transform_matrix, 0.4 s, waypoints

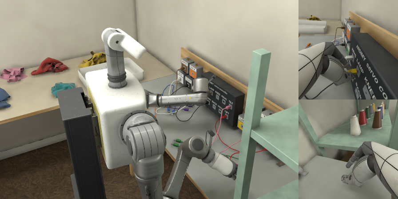R 502 -140 923, 68 18 -71, 26 -97 0, 12, tips 15 31 134, 17 71 135, 7 47 80, -11 43 71. L 664 440 955, 63 13 -77, 20 -98 -1, 1, tips 16 -38 134, 17 -61 136, 7 -49 68, -11 -47 60. Base. Camera -159 -1010 1916, 26 81 -52, 94 -33 -4
right matrix: 0.683 0.256 0.684 0.502 0.183 -0.967 0.179 -0.140 0.707 0.003 -0.707 0.923; gripper: 0.012; thumb: 0.015 0.031 0.134; index: 0.017 0.071 0.135; middle: 0.007 0.047 0.080; ring: -0.011 0.043 0.071
left matrix: 0.754 0.195 0.627 0.664 0.143 -0.981 0.134 0.440 0.641 -0.011 -0.768 0.955; gripper: 0.001; thumb: 0.016 -0.038 0.134; index: 0.017 -0.061 0.136; middle: 0.007 -0.049 0.068; ring: -0.011 -0.047 0.060
base: 0.000 0.000 0.000

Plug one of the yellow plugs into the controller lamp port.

right matrix: 0.683 0.257 0.684 0.502 0.183 -0.967 0.179 -0.140 0.707 0.003 -0.707 0.923; thumb: 0.015 0.030 0.134; index: 0.017 0.070 0.136; ring: -0.011 0.043 0.070
left matrix: 0.752 0.197 0.629 0.671 0.144 -0.980 0.135 0.439 0.643 -0.011 -0.766 0.953; gripper: 0.000; thumb: 0.022 -0.076 0.115; index: 0.025 -0.022 0.113
